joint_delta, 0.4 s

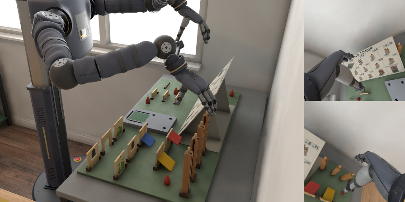R joints 69 58 -56 84 59 -72 35, 648 -402 288, 1 5 -100, 98 -21 0, 96, tips 15 -12 123, 21 106 124, 4 106 125, -13 107 122, -28 104 102. L joints 93 6 -70 78 53 -97 64, 609 -46 400, 0 0 -100, -100 0 0, 96, tips 15 12 123, 21 -106 124, 4 -106 125, -13 -107 122, -28 -104 102. Torso joints 762. Base. Camera 648 -1292 784, -14 87 -48, 99 17 2

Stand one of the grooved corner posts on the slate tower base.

R538423481451447462513500 L500499500500500500500500
